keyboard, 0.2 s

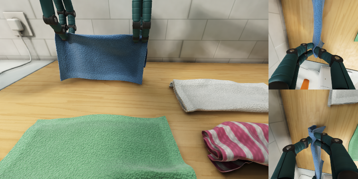R 16 48 345, 0 99 17, 1 17 -99, 2, tips 0 -10 144, 12 9 145, -12 10 145. L -185 38 339, -8 98 18, 0 18 -98, 0, tips 0 11 146, 12 -6 147, -12 -6 148. Base. Head 0 33. Camera 1062, 0 54 84, 100 0 0

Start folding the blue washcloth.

R> r3 w1 i1 x2 L> d1 r3 w2 i1 e1 x1
